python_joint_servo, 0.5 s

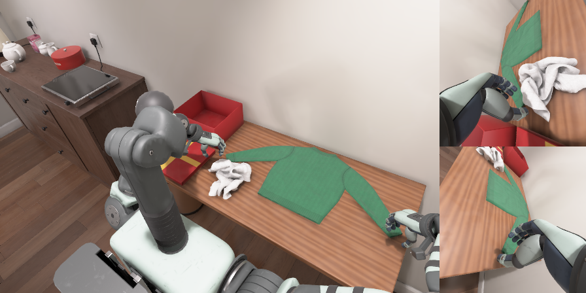R joints 169 55 -7 95 20 -48 -97, 456 -408 114, 0 1 -100, 63 78 1, 39, tips 13 13 105, 18 65 105, 3 65 105, -10 66 102. L joints 152 -11 -38 123 -59 -7 -52, 455 224 115, 10 9 -99, -68 73 0, 39, tips 13 -13 105, 18 -65 105, 3 -65 105, -10 -66 102. Torso joints 582. Base. Camera -104 -324 863, 54 50 -67, 59 -80 -11
right.servo_j([2.941, 0.954, -0.115, 1.663, 0.358, -0.832, -1.688])
right.gripper.move(0.039)
right.move_thumb(0.013, 0.013, 0.105)
right.move_index(0.018, 0.065, 0.105)
right.move_middle(0.003, 0.065, 0.105)
right.move_ring(-0.010, 0.066, 0.102)
left.servo_j([2.652, -0.187, -0.659, 2.151, -1.026, -0.124, -0.901])
left.gripper.move(0.039)
left.move_thumb(0.013, -0.013, 0.105)
left.move_index(0.018, -0.065, 0.105)
left.move_middle(0.003, -0.065, 0.105)
left.move_ring(-0.010, -0.066, 0.102)
torso.move(0.582)
base.move(0.000, 0.000, 0.000)

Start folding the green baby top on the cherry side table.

right.servo_j([2.947, 0.958, -0.135, 1.659, 0.354, -0.838, -1.707])
right.move_index(0.018, 0.065, 0.106)
left.servo_j([2.651, -0.185, -0.657, 2.150, -1.031, -0.129, -0.914])
left.move_index(0.018, -0.065, 0.106)
left.move_ring(-0.010, -0.065, 0.102)
